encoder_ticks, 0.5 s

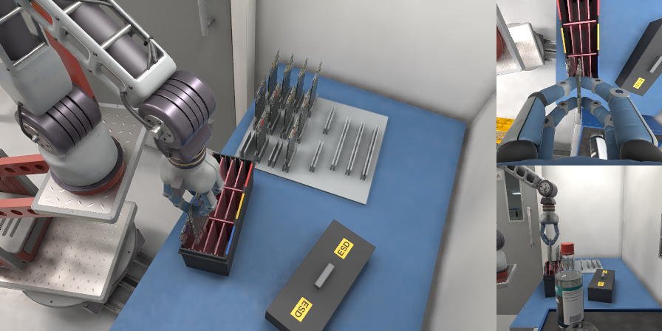R joints 24 -1 125 0 58 -15, 618 -149 281, -2 0 -100, 99 -16 -2, 0, tips 18 -8 146, 18 8 146, -18 8 146, -18 -8 146. Torso joints 384. Base. Camera 763 -469 916, -8 54 -84, 99 14 0
2325,2032,3472,2044,2702,1875,0,18,-8,146,18,8,146,-18,8,146,-18,-8,146,384,0,0,2048

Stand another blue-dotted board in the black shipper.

2325,2116,3554,2043,2536,1877,0,18,4,140,18,-11,136,-18,-12,136,-18,11,136,384,0,0,2048
